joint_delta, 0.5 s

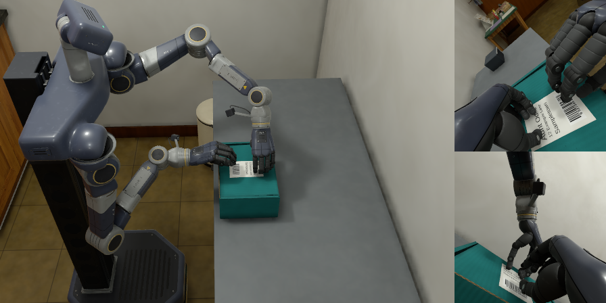R joints -34 -4 -19 113 -77 -55 66, 452 -1 942, 80 0 -60, 60 1 80, 19, tips 15 30 124, 21 64 126, 4 64 125, -13 64 122, -28 66 109. L joints 17 101 -114 64 -35 52 117, 544 -6 918, 0 0 -100, -2 100 0, 25, tips 16 -27 124, 21 -68 125, 5 -67 124, -12 -69 121, -27 -72 109. Torso joints 532. Base. Camera 415 -1113 2044, 2 72 -69, 100 -3 0

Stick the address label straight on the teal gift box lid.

R500506499510525488475501t500500500i500500500m500501500r500500500l500501500 L498493496496497498496501t499499500i500500500m500499501r500500500l500500500 B500500500
